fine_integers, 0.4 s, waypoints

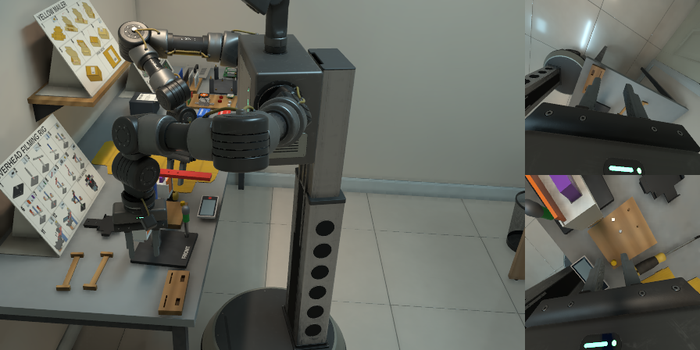R 345 -60 127, 14 22 -97, 83 -56 0, 30. L 419 461 257, 0 0 -100, 100 4 0, 42. Base. Camera 338 1418 1002, -16 -85 -50, -99 16 4
34472,-5962,12745,-26463,-14071,-3499,3023,41910,46066,25695,21742,22647,-51,4180,0,0,0

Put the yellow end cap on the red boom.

32100,-8235,6208,-26045,-14716,-3437,3023,41926,46064,25714,21749,22648,-49,4180,1,-1,0
